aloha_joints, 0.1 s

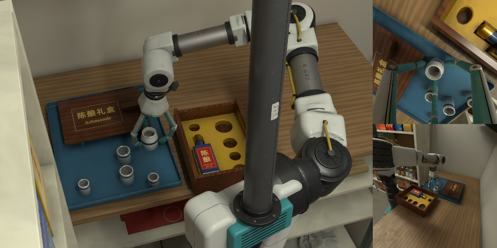R joints 111 32 -110 100 -86 70 79, 546 -45 40, 16 5 -99, -97 22 -14, 59, tips 0 -36 200, 31 18 200, -31 18 200. Torso joints 287. Base. Camera -424 403 1223, 59 -35 -73, -51 -86 0
[1.935, 0.564, -1.928, 1.752, -1.506, 1.218, 1.378, 0.34, 0.000, -0.036, 0.200, 0.031, 0.018, 0.200, -0.031, 0.018, 0.200, 0.287, 0.000, 0.000, 0.000]

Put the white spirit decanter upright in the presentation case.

[1.934, 0.563, -1.929, 1.753, -1.507, 1.217, 1.380, 0.27, 0.000, -0.031, 0.200, 0.026, 0.016, 0.200, -0.027, 0.016, 0.200, 0.287, 0.000, 0.000, 0.000]
